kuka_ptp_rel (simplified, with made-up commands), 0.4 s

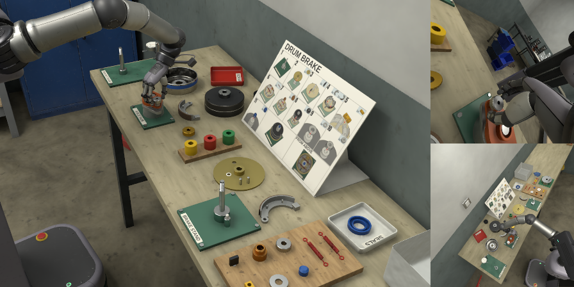R joints 111 20 27 70 145 89 10, 472 -202 93, 0 0 -100, -99 -14 0, 36, tips 12 15 104, 20 64 105, 5 64 105, -9 34 55. Torso joints 834. Base. Camera -157 -1414 898, 47 66 -59, 82 -58 0

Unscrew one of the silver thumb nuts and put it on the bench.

PTP_REL {A1 -0.13, A2 0.12, A3 0.18, A4 -0.12, A5 -0.27, A6 0.15, A7 -0.14}
GRIP(32.0)
SET_thumb({thumb_x 0.1, thumb_y 3.9, thumb_z 0.0})
SET_index({index_x -0.3, index_y -4.9, index_z 0.6})
SET_middle({middle_x 0.0, middle_y -4.0, middle_z 0.0})
